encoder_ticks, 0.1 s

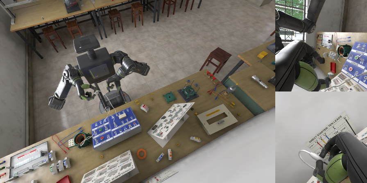R joints 98 29 -42 109 47 -89 126, 515 -55 1405, 55 80 -23, 83 -56 0, 0, tips 20 35 106, 19 55 108, 6 45 63, -10 43 56, -22 42 51. L joints 98 24 -42 82 111 -94 -66, 458 40 1290, 47 -35 -81, 58 81 -1, 25, tips 15 -19 124, 15 -75 125, 6 -44 74, -10 -40 66, -21 -39 60. Torso joints 413. Base. Camera 941 30 2018, -48 19 -86, 43 90 -4
3163,2374,1567,3285,2579,1036,3485,0,20,35,106,19,55,108,6,45,63,-10,43,56,-22,42,51,3163,2323,1568,2983,3316,978,1297,25,15,-19,124,15,-75,125,6,-44,74,-10,-40,66,-21,-39,60,413,0,0,2048

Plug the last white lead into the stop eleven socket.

3163,2374,1567,3285,2579,1036,3485,1,20,47,101,21,45,102,6,45,63,-11,42,56,-22,42,51,3194,2326,1582,2970,3334,954,1314,25,15,-19,124,15,-75,125,6,-44,75,-10,-40,66,-21,-39,59,413,0,0,2048
